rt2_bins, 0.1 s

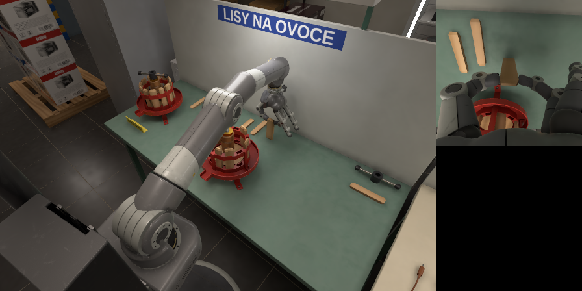R 823 -42 122, 0 0 -100, -23 -97 0, 33, tips 0 -29 158, 30 119 162, 0 26 161, -30 119 162. Base. Camera -101 -361 926, 59 41 -70, 51 -86 -7

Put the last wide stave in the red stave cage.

0 121 137 141 128 128 151 227 128 128 128 128 126 129 128 128 128 128 125 130 128 128 128
